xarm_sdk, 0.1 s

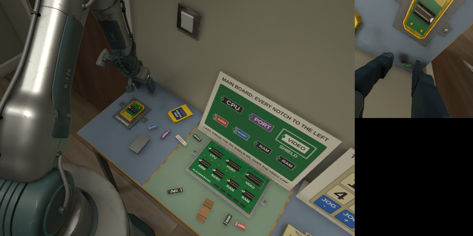R 575 225 69, 33 7 -94, -21 98 0, 45. Camera 62 -248 868, 49 27 -83, 56 -82 7
arm.set_servo_cartesian([575.0, 224.5, 69.4, 180.0, 19.6, -167.7])
arm.set_gripper_position(428)

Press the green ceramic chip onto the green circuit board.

arm.set_servo_cartesian([598.9, 226.4, 68.6, 174.4, 20.3, -163.3])
arm.set_gripper_position(409)
